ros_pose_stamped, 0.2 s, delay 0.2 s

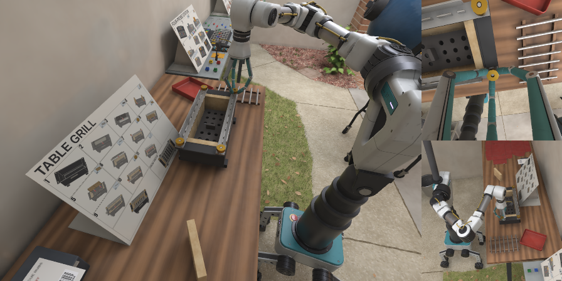R 516 -186 996, 0 0 -100, -54 -84 0, 20, tips 0 -15 198, 16 9 199, -13 8 199. Base. Camera 362 583 1462, 22 -68 -70, -94 -34 3
pose: {position: {x: 0.5160, y: -0.1855, z: 0.9962}, orientation: {x: -0.960, y: 0.279, z: 0.000, w: 0.001}}
gripper: {position: 0.0196}
thumb: {thumb_x: 0.0000, thumb_y: -0.0148, thumb_z: 0.1982}
index: {index_x: 0.0158, index_y: 0.0089, index_z: 0.1990}
middle: {middle_x: -0.0132, middle_y: 0.0084, middle_z: 0.1988}
base: {forward: 0.0000, left: 0.0000, turn_left: 0.000}

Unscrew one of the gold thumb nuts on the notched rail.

pose: {position: {x: 0.5164, y: -0.1874, z: 0.9968}, orientation: {x: -0.962, y: 0.275, z: 0.001, w: 0.002}}
gripper: {position: 0.0073}
thumb: {thumb_x: 0.0000, thumb_y: -0.0159, thumb_z: 0.1982}
index: {index_x: 0.0157, index_y: 0.0081, index_z: 0.1991}
middle: {middle_x: -0.0123, middle_y: 0.0083, middle_z: 0.1988}
base: {forward: 0.0001, left: 0.0000, turn_left: 0.000}
